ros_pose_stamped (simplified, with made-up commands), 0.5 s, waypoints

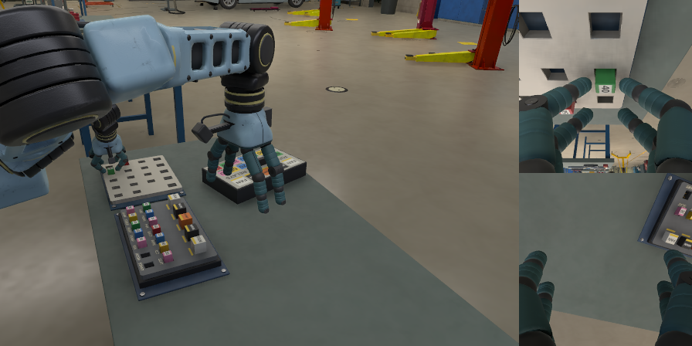R 332 -396 274, 0 0 -100, 0 100 0, 112, tips 19 -66 131, 19 66 131, -19 66 131, -19 -66 131. L 397 325 26, 14 43 -89, -95 31 0, 26, tips 18 21 131, 19 -21 131, -19 -21 131, -19 22 131. Base. Camera -57 -840 599, 61 64 -46, 73 -68 2
right_pose: {position: {x: 0.3321, y: -0.3962, z: 0.2737}, orientation: {x: 0.000, y: -1.000, z: -0.001, w: 0.001}}
right_gripper: {position: 0.1117}
right_thumb: {thumb_x: 0.0186, thumb_y: -0.0658, thumb_z: 0.1312}
right_index: {index_x: 0.0186, index_y: 0.0657, index_z: 0.1312}
right_middle: {middle_x: -0.0186, middle_y: 0.0657, middle_z: 0.1312}
right_ring: {ring_x: -0.0186, ring_y: -0.0657, ring_z: 0.1312}
left_pose: {position: {x: 0.3974, y: 0.3255, z: 0.0262}, orientation: {x: -0.571, y: 0.787, z: 0.137, w: 0.187}}
left_gripper: {position: 0.0260}
left_thumb: {thumb_x: 0.0183, thumb_y: 0.0209, thumb_z: 0.1310}
left_index: {index_x: 0.0186, index_y: -0.0213, index_z: 0.1308}
left_middle: {middle_x: -0.0186, middle_y: -0.0213, middle_z: 0.1310}
left_ring: {ring_x: -0.0186, ring_y: 0.0215, ring_z: 0.1311}
base: {forward: 0.0000, left: 0.0000, turn_left: 0.000}

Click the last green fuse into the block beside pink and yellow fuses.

right_pose: {position: {x: 0.3321, y: -0.3963, z: 0.2737}, orientation: {x: 0.000, y: -1.000, z: 0.000, w: 0.001}}
left_pose: {position: {x: 0.3974, y: 0.3255, z: 0.0264}, orientation: {x: -0.571, y: 0.787, z: 0.137, w: 0.187}}
left_gripper: {position: 0.0012}
left_thumb: {thumb_x: 0.0183, thumb_y: 0.0110, thumb_z: 0.1291}
left_index: {index_x: 0.0186, index_y: -0.0107, index_z: 0.1279}
left_middle: {middle_x: -0.0186, middle_y: -0.0093, middle_z: 0.1280}
left_ring: {ring_x: -0.0186, ring_y: 0.0094, ring_z: 0.1280}
base: {forward: 0.0001, left: -0.0001, turn_left: 0.000}
